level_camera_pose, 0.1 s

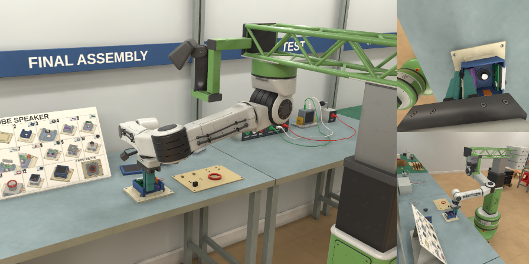R -165 683 1406, 0 100 0, -55 0 83, 10. Base. Camera 732, 1 31 95, 100 -3 0
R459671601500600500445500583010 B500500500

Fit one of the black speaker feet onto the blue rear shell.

R459671601500600500445500584025
